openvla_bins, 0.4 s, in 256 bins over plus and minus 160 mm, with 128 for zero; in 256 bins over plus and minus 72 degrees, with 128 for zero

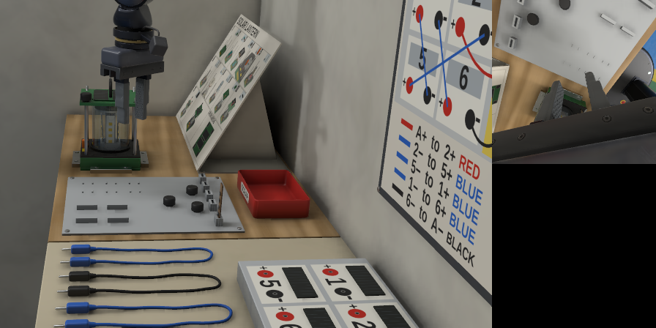R -202 -88 1301, -7 95 31, -58 22 -78, 34. Base. Camera 1283, 7 -95 -31

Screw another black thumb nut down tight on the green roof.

165 167 102 133 57 105 80 128 128 128
